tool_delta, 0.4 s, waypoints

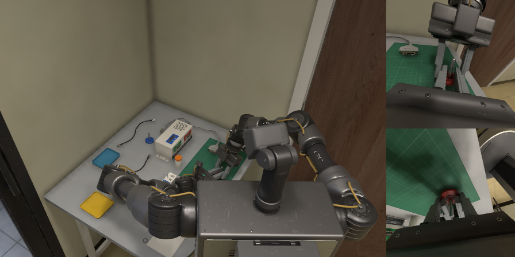R 149 1172 1020, -36 89 -28, 63 1 -78, 43. L 148 1164 1019, 76 23 61, 63 0 -78, 18. Base. Camera 1200, 2 66 75, 100 -2 0

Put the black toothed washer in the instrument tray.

R499500500500500500490 L496500502500500500504 B500500500
